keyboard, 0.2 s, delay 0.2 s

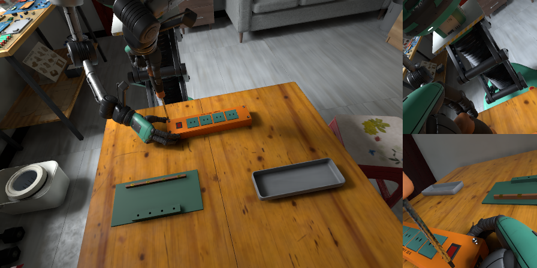R -159 533 476, 78 55 31, 37 0 -93, 68, tips 16 6 124, 24 90 125, 7 89 125, -10 43 56, -22 42 51. L -162 327 498, -6 100 3, 35 5 -93, 24, tips 14 -27 124, 23 -65 125, 6 -67 126, -10 -43 56, -21 -38 54. Base. Camera 1237, -8 77 64, 99 10 0

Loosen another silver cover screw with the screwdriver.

R> x15 L> f1 w1 e1 x15
